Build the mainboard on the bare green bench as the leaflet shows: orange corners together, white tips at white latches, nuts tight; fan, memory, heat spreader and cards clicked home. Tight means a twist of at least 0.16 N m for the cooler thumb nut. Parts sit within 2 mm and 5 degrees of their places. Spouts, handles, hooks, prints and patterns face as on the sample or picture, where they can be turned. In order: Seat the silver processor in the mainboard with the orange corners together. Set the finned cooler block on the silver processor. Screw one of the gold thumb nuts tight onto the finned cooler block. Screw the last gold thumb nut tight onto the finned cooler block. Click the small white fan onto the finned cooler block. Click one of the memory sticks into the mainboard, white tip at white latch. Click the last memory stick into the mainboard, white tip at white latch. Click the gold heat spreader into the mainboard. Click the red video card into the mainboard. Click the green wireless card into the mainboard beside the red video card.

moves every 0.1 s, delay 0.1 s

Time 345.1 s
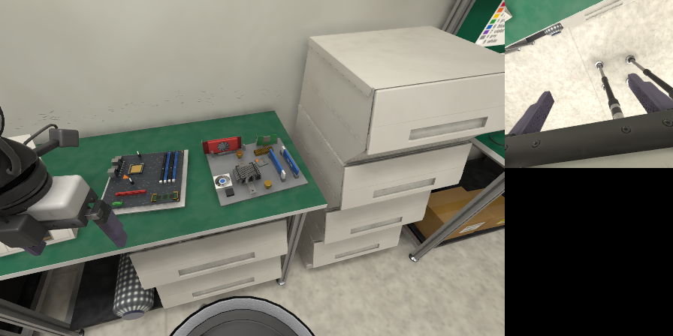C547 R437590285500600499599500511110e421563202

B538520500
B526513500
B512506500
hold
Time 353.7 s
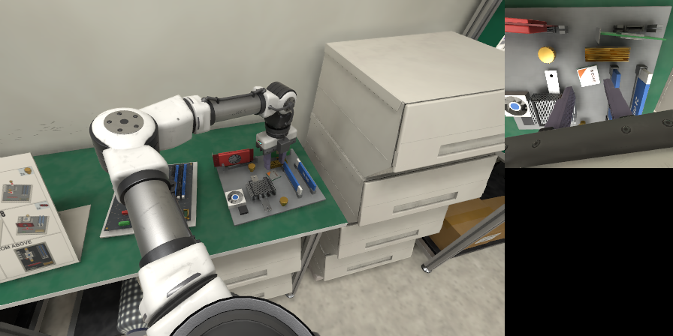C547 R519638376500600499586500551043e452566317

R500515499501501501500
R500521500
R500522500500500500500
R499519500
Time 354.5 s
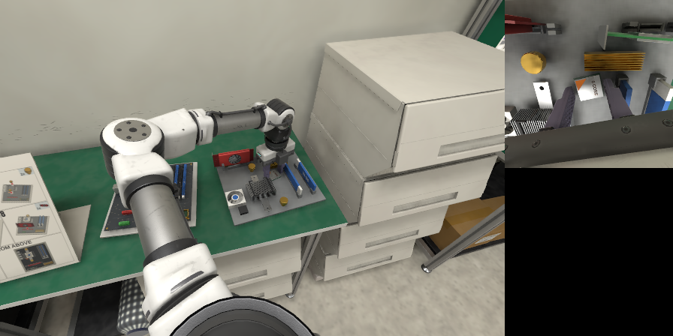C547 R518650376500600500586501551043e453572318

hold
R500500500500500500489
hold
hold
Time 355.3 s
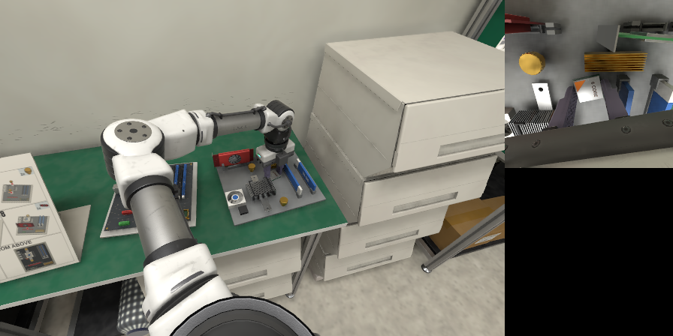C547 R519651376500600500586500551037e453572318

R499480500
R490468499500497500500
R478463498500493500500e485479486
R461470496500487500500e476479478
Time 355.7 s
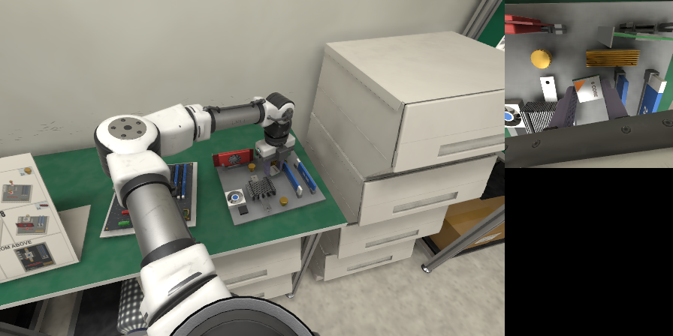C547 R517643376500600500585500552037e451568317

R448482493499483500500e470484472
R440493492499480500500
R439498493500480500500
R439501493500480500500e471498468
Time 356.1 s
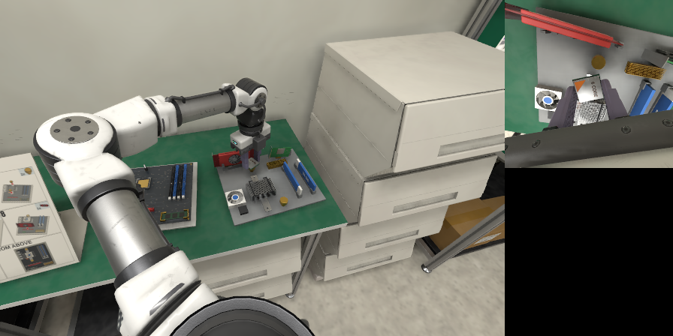C547 R494634373500600500568500573037e436562302

R438502493500480500500e475497469
R438503492499479500500e478498470
R438503492499479500500e480500471
R439503492500480500500e483499473
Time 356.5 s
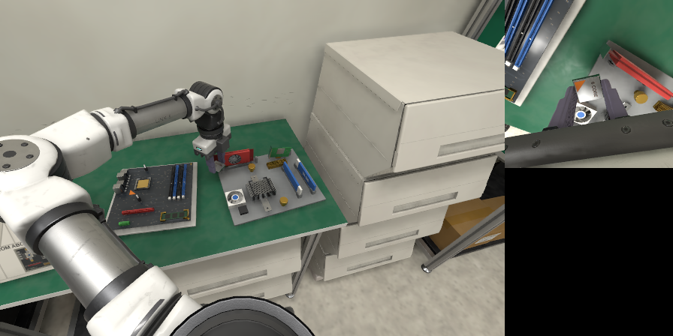C547 R471635370500600500547500588037e428561293

R439503492500480500500
R438503493500480500500
R438503493500480501500e489503480
R440503493499480501500e492501483
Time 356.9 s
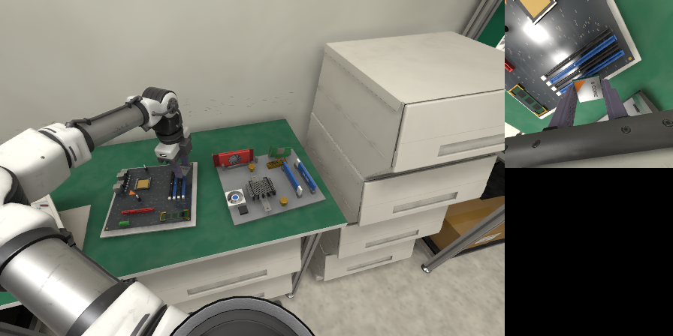C547 R442637366501600499515500599037e420563279

R443503493499481500500e494503488
R453506494500484500500e495505491
R463510495500488501500
R478512497500493501500
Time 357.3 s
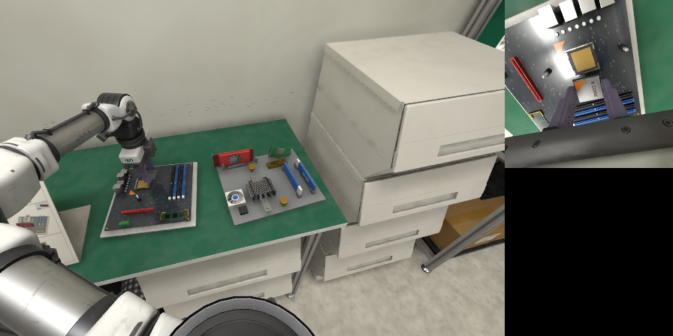C547 R422638364501600499492501600037e418564276

R490512499500497500500
R497507500
hold
hold
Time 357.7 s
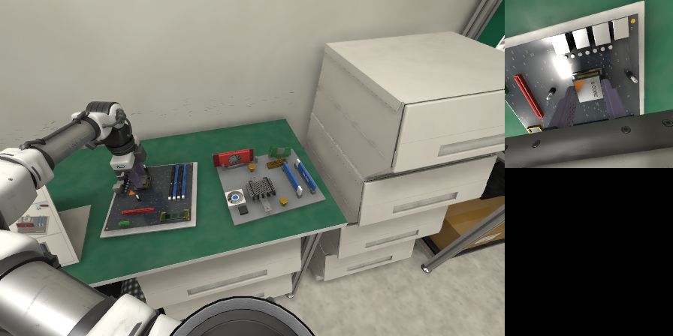C547 R415643363501600499485501599037e417567275

R500503501
R500506501501500501500
R500508501
R501507500
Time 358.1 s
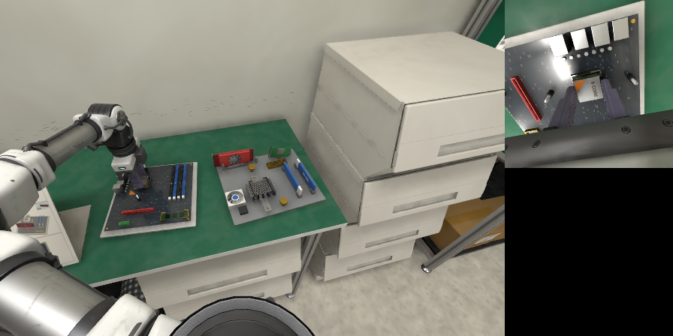C547 R415644363500600500485500599037e417567275

R501506500
R500505500
R500504500
R500503500
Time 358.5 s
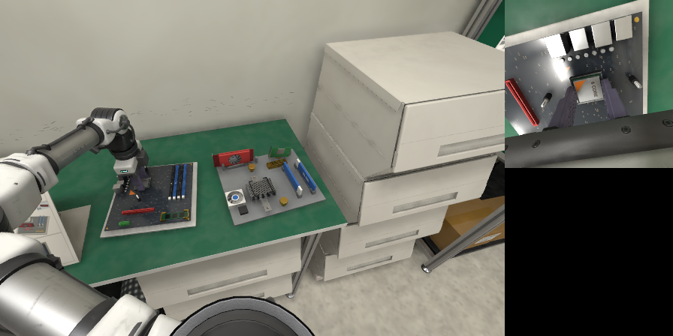C547 R415647363500600500485500599037e417569275

R500503500
hold
hold
R500502500
R500500500500499500510
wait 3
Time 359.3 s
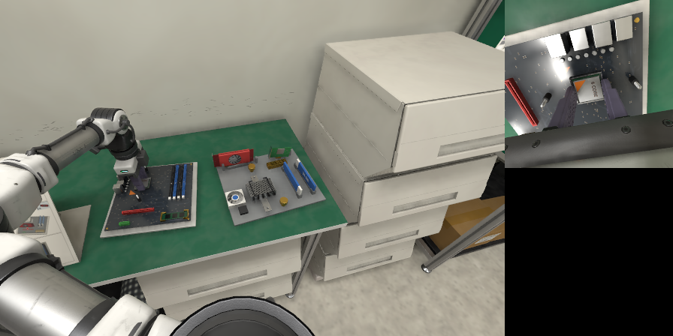C547 R415647363500600500484500599047e417569275

hold
hold
R501490500500502500500
R505479500500505500500e502486499
R518474499500517500500
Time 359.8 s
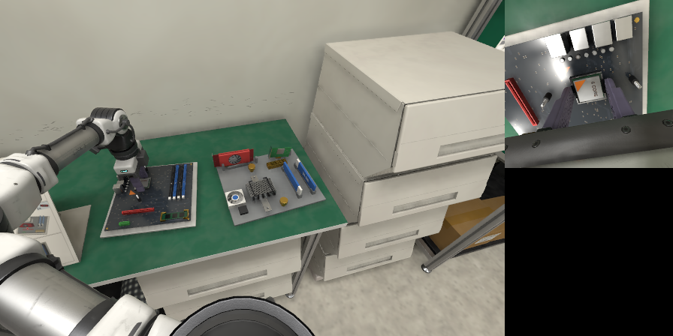C547 R416645363500600500485500599047e417569275

R533477497500530500521
R544485497500541500500e501493498
R549492497500546500500e502495502
R552496497500547500500e503497506
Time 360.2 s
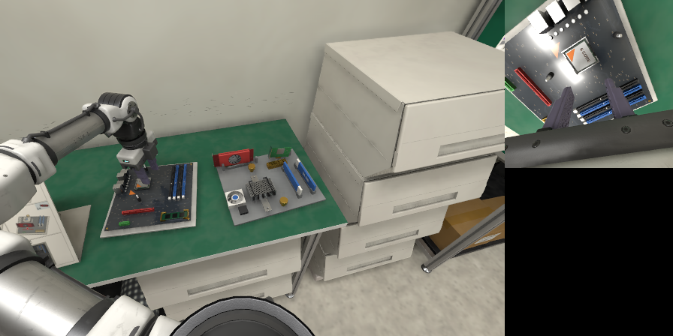C547 R428636362500600500524500597052e418563274

R552497496500547500500e503499507
R552498496500548500500e504501510
R552498497500548500500e505502513
R551497497500547500500e507502516
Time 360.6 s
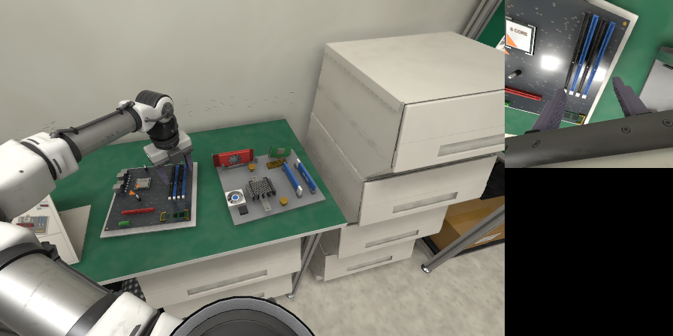C547 R449635361499600500581500559068e419562277

R551497497500547500500e508503518
R551497496500547500500e509504519
R551498496500548500500e511502521
R552498496500548500500
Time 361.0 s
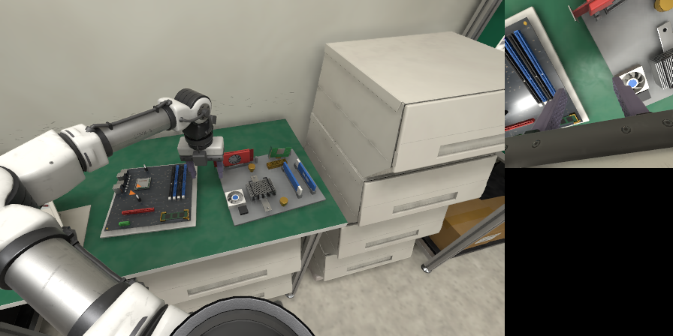C547 R471634360499600501600501493068e422563284

R552497497500547500500
R550497497500546500500e517504526
R548498497500545500500e519502526
R542502497500539500500e517505523
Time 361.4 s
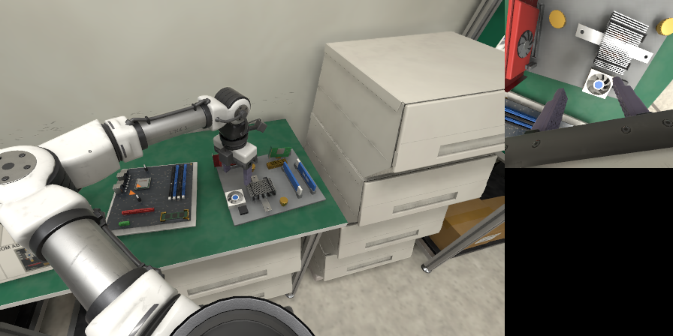C547 R495632358500600501566501425068e431565298

R533507497500531500500e515507519
R520511498500519500500
R510511499500509500500
R503507500
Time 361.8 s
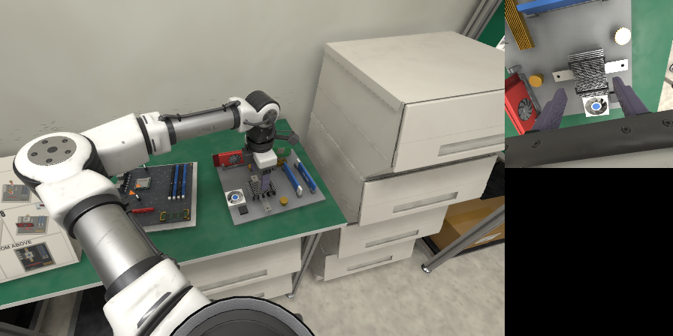C547 R507635357499600500533501406068e435568304

hold
hold
R500500500
R500501500
R500508500
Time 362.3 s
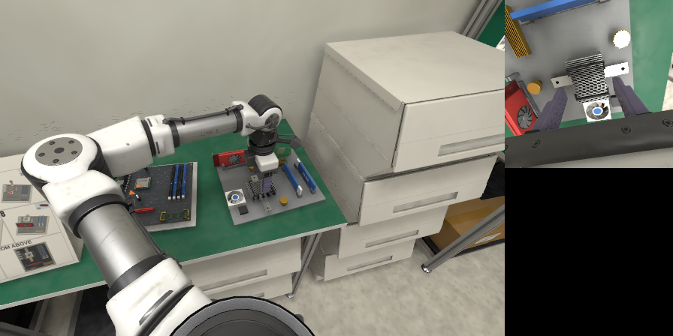C547 R508637357500600501532501405068e436568304

R500516500499501500500
R500520500
R500520500
R500515499
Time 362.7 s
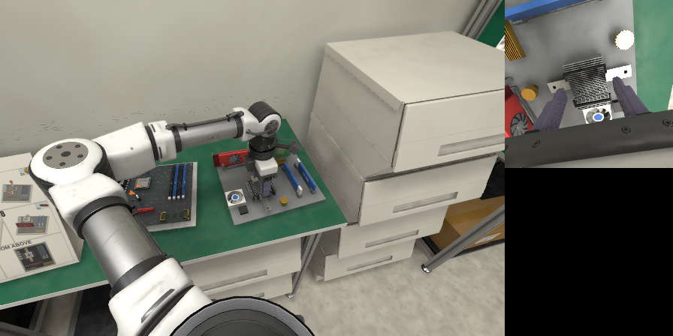C547 R508642357500600500531500405068e436572305

R500509500
R500504500
hold
hold
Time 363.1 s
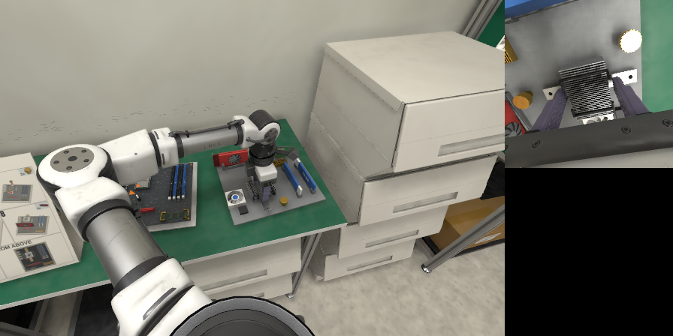C547 R508647357500600500531500405068e436574305

R500500500500500500460
R500500500500500500460
R500500500500500500460
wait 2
R500500500500500500460
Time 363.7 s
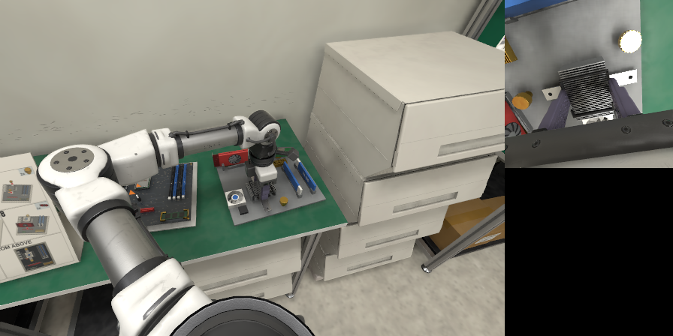C547 R508647357500600500531500405054e436574305

R500500500500500500490
R500500500500500500490e500497500
R500500500500500500490e500497500
Re500498500
hold
